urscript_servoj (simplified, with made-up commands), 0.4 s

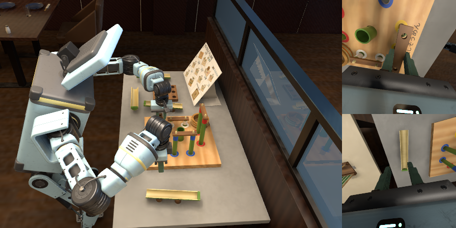R joints 124 76 -77 111 -78 107 45, 415 -409 317, 7 5 -100, 13 99 6, 42. L joints 109 12 -85 85 87 -94 -25, 505 10 173, -1 -1 -100, -99 13 1, 25. Torso joints 442. Base. Camera 245 -1124 1193, 21 74 -64, 97 -23 5
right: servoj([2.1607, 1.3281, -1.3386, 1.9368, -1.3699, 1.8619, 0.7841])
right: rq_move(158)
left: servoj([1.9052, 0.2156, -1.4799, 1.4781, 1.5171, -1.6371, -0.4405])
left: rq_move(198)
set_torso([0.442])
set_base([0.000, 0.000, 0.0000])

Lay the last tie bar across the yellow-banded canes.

left: servoj([1.8700, 0.2078, -1.5046, 1.4693, 1.4771, -1.6106, -0.4419])
left: rq_move(255)
